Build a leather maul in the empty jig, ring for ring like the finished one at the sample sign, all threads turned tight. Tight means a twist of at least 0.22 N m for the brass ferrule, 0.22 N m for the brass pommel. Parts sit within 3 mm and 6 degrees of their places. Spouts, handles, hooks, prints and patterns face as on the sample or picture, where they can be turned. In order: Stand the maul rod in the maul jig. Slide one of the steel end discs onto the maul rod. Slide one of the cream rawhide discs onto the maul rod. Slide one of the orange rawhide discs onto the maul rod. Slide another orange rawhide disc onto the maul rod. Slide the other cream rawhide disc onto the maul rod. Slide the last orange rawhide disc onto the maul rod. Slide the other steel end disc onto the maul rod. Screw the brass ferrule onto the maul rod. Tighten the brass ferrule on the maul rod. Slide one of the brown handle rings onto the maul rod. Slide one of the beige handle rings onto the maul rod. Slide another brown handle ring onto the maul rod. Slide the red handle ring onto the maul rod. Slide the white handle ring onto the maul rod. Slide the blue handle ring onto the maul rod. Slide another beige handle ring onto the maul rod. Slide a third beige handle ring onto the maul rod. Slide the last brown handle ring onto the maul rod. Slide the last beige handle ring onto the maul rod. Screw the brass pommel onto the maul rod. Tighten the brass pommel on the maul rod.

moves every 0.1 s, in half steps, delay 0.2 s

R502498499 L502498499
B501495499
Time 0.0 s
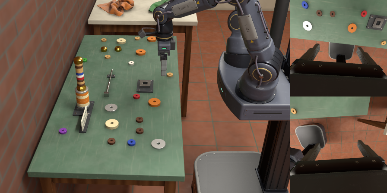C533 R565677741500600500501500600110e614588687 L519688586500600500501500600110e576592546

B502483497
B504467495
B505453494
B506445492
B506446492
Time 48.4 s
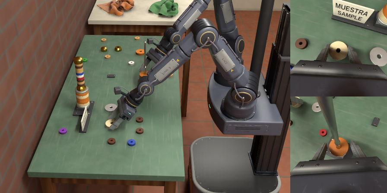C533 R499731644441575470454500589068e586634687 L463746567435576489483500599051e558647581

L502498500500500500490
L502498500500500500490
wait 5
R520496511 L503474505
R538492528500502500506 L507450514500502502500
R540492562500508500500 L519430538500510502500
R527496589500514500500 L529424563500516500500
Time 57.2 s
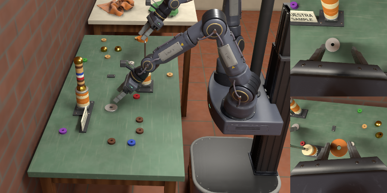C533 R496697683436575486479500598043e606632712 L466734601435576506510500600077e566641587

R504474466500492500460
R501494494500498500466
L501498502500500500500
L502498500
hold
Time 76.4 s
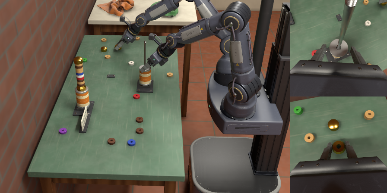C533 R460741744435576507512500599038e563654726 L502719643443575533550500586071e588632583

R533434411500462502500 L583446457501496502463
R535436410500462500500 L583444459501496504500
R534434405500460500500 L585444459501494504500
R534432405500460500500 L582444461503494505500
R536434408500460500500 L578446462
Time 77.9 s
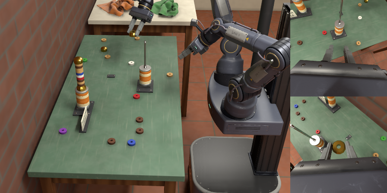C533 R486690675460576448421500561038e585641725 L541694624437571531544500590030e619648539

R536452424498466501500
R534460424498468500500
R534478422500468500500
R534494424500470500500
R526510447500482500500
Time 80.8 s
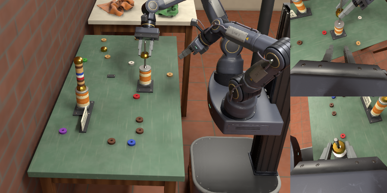C533 R500706642489576436402500518038e572646722 L541694624437571531544500590030e619648540

R502528500500502502500
R502516500500516502500
R500502502500530500500
R500500502500538500500
R500500502500540498500
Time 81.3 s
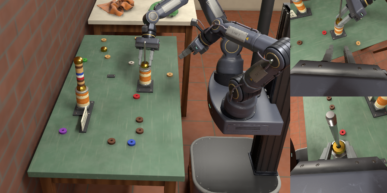C533 R500717643485575436402499522038e570648723 L541694625437571531544500590030e619648539

R500500502500540498500
R500502502500540500500
R500502502500540500500
R500502502500540500500
R500502502500540498500
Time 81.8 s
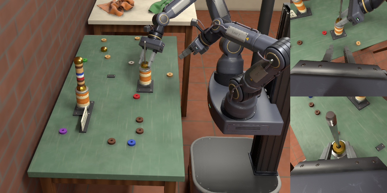C533 R500717643463575445416500555038e579641717 L541694624437571531544500590030e619648540

R500502502500538498500
R502502500500524500500
hold
hold
R502502500500500498500
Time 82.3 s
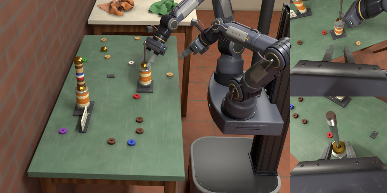C533 R499717643448575459438499578038e586635707 L541694624437571531544500590030e619648540

hold
hold
R502502500500500498510
hold
hold
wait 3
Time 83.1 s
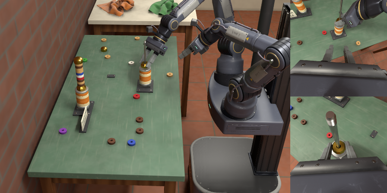C533 R499717643448575460439500579041e586635707 L541694624437571531544500590030e619648540

R502498500498500501500 L500500502
R502498500494500509500 L481500510
R500500500488500515500 L460498521
R500500500482498522500 L433498535
R500500500479498528500 L412500546
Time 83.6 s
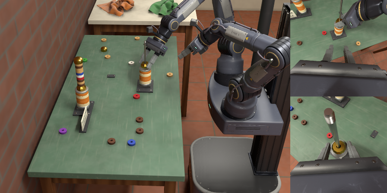C533 R499717643446573458439500579048e586635707 L540694625437571531544500590030e618647541

R501500502478500530500 L405500550
R504500501478500530500 L410498547
R504498501476500531500 L421498542
R504498501476500531500 L433498535
R504496501476500531500 L441498530
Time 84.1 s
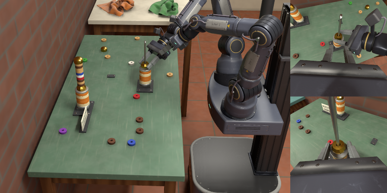C533 R499718643432551447438500579048e584637713 L518694636437571531544500590030e607635562

R504496499478500530500 L444498527
R504496501481500526500 L450498525
R504496501484500521500 L460498521
L479498511
R502498500497500503500
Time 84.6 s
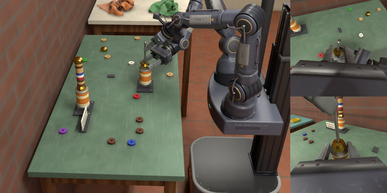C533 R500717644423520440438500579048e574643716 L502694644437571531544500590030e596632577

hold
L502498500500500502470
hold
L502500500500500500500
hold
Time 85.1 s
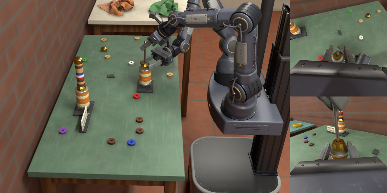C533 R500717644422514439438500579048e571645716 L499694645437571531544500590030e594631579

hold
hold
hold
hold
hold
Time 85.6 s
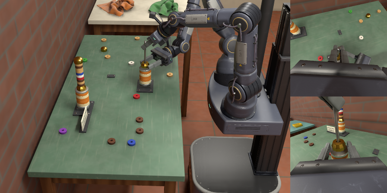C533 R500717644422514439438500579048e571645716 L499694646437571531544500590007e594631579

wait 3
R500498500
R497498505
R490498508
R475500494
R461500476
R449500466
R449498464
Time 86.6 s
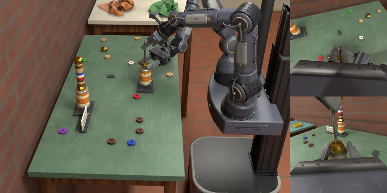C533 R497717643423514438438500578049e570645716 L499694646437571531544500590007e594631579

R477498469
R506498475
R533498498 L504498499
R546498522
R556498533
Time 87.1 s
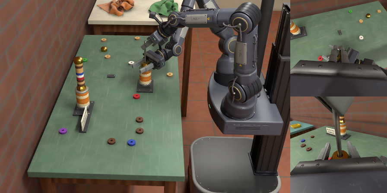C533 R491717635422514439439500579049e564648711 L499694645437571531544500590007e594631579

R551500534
R527500532
R498500524
R470498503
R458498477
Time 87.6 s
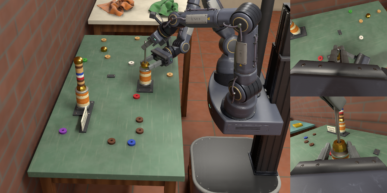C533 R500717644422514439438500579048e571645716 L499694645437571531544500590007e594631579

R446498468
R451498465
R477498469
R506498477
R533498498
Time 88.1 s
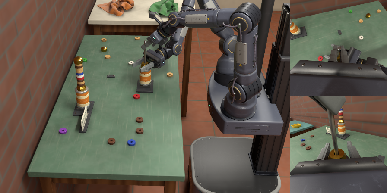C533 R490717637422514439438500579048e565647713 L498694646437571531544500590007e594631579

R546498522
R554498532
R551498534
R528498530
R496498526
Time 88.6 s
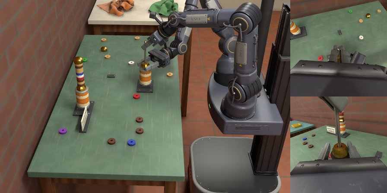C533 R498717641422514439439500579049e568645714 L499694645436571531544500590007e594631579

R470500503
R458500477
R446498468
R451498465
R477498469
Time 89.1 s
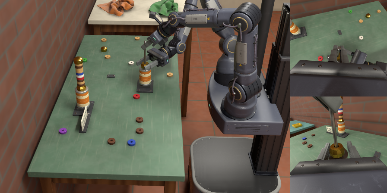C533 R494717641423514438438500578049e568646715 L499694646437571531544500590007e594631579

R504498476
R532498496
R546498522
R553498534
R555498535
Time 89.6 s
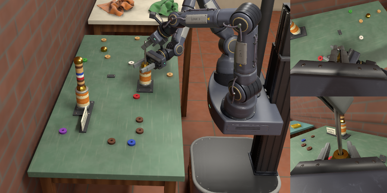C533 R493717637422514439439500579049e565647711 L499694645437571531544500590007e594631579

R530498526
R509500515
R498500510
hold
hold
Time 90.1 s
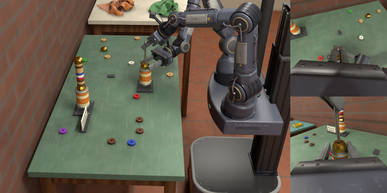C533 R500717644422514439438500579048e571644716 L499694645437571531544500590007e594631579

R500498498
hold
R497498505
R490498508
R475498494
R459498475
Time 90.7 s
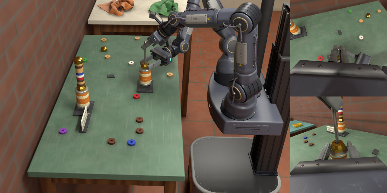C533 R499717645422514439438500579048e571645716 L499694645437571531544500590007e594631579

R449498466
R451498467
R476500471
R506500475
R534498496
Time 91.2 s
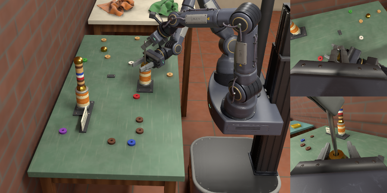C533 R489717637422514439438500579048e565647713 L499694646437571531544500590007e594631579

R546496522
R556498533
R551498536
R527500532
R498500524
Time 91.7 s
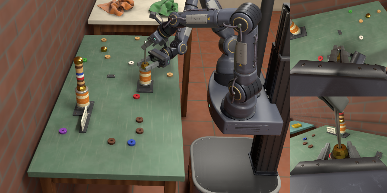C533 R498717641422514439439500579049e568645713 L499694645436571531544500590007e594631579

R470498503
R458498477
R448498468
R453498467
R477498469
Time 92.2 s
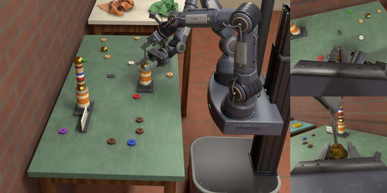C533 R494717641423514438438500578049e568646715 L499694646437571531544500590007e594631579

R504498476
R532498496
R546498522
R553498534
R553498534
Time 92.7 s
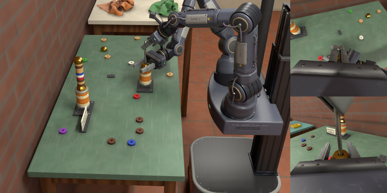C533 R493717637422514439439500579049e565647711 L499694645437571531544500590007e594631579

R525498531
R498500524
R470500503
R456500477
R449498466
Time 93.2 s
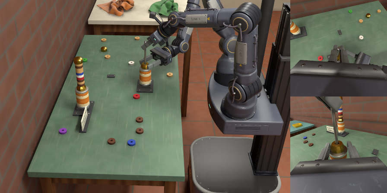C533 R498717644422514439438500579049e571645716 L499694646437571531544500590007e594631579

R451498467
R476498471
R506498475
R532496496
R546496522
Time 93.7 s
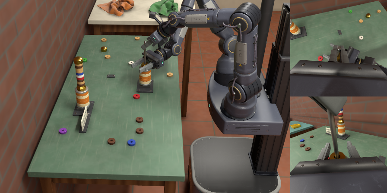C533 R490717636422514439438500579048e564648711 L499694646437571531544500590007e594631579

R556498533
R551500536
R525500531
R498498524
R470498503
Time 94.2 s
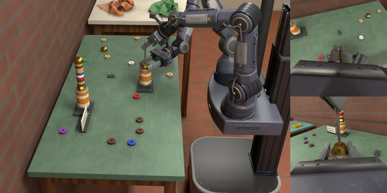C533 R500717643422514439439500579048e570645714 L499694645437571531544500590007e594631579

R458498477
R449498466
R451498467
R477498469
R506498475
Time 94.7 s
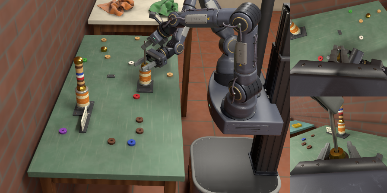C533 R492717639423514438438500578049e567647714 L499694646437571531544500590007e594631579

R534498496
R546498524
R556498533
R551498534
R532500527
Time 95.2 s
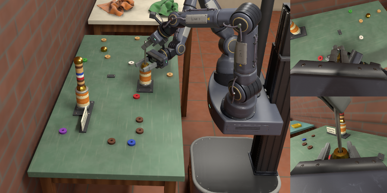C533 R495717639422514439438500579049e566646712 L499694645437571531545500590007e594631579

R514500518
R502498509
R499498504
hold
hold
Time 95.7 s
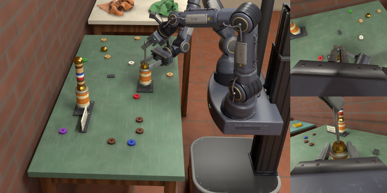C533 R500717644422514439438500579048e571644716 L499694645437571531544500590007e594631579

R496500507
R489500510
R475498494
R456498477
R444498467
R449498466
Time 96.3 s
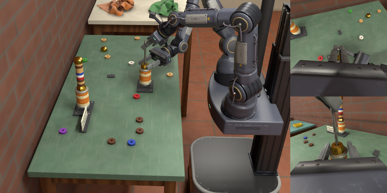C533 R497717643423514438438500578049e570645716 L499694645437571531544500590007e594631579

R473498468
R502498476
R530498495
R546498522
R558498533 L502498500500500500500
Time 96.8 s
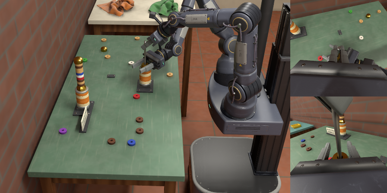C533 R491717636422514439439500579049e564647711 L499694645436571531544500590007e594631579

R557498535
R535498525
R512500517
R491500502
R480500491
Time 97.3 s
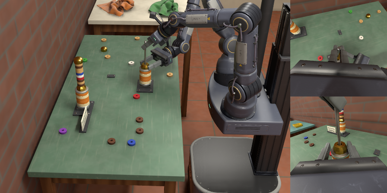C533 R500717643422514439438500579048e571644715 L499694645436571531544500590007e595631579

R486498488
hold
hold
R502500499500500500460 L502498500500500500523
R502500499500500500460
R502498500500500500460
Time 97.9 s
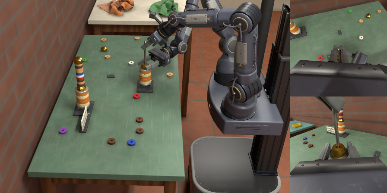C533 R497717642422514439438500579048e569645715 L499694645437571531544500590007e594631579

R502498500
R502498500500500500490
R502498500500500500490
R502498500500500502490
hold
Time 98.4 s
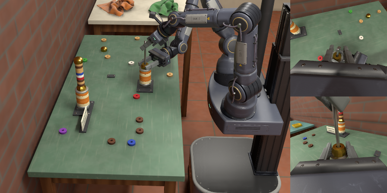C533 R497717642422514439438500579041e569645714 L499694646437571531544500590030e594631579

hold
hold
hold
R500498502500516500500 L519496490
R497498503500534500500 L536496478500500500521
R497498505500544500500 L543506451500496500500
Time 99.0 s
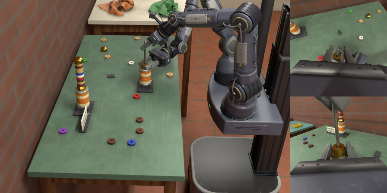C533 R497717642422513439439500579041e569645715 L499694645437571531544500590030e594631579

R498498508500544500500 L533522428500492500500
R500498508500544500500 L511540416500488498500
R500498508500542500500 L491550415499486498500
R499498506500542500500 L480554415499484498500
R500500506500540500500 L479556412499484498500
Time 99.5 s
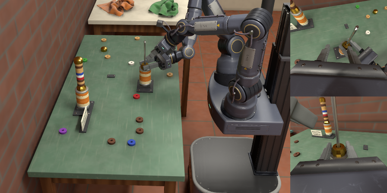C533 R496717643405514471471500596040e567643701 L506700630435571527538500592051e602633569

R503500505500526500490 L481556411499486496500
R501500504500512500490 L479556410499486498500
R500500502500504500490 L479554412499484498500
L480554415499484498500
L480554415499484498500
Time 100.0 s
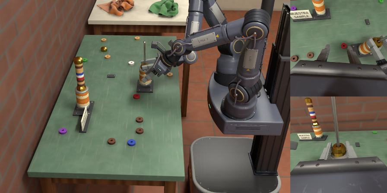C533 R496717644401514492491499600039e565644691 L500715606434573518526500597051e601633568

L481554413499484498500
L481554413499486498500
L481548419499486498500
L486540434499488498500
L492526457500492500500
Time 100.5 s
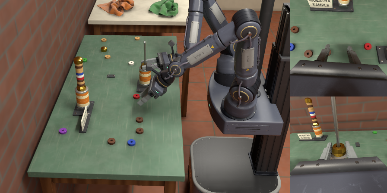C533 R496717644401514492491499600039e565644691 L494729583434575508512500599051e593634569

L498512477
hold
L500498500
hold
hold
R500500502500504502516
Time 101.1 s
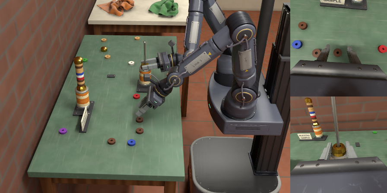C533 R496717644401514492491499600039e565644691 L493734575434575505507500600051e587636568

hold
hold
hold
hold
hold
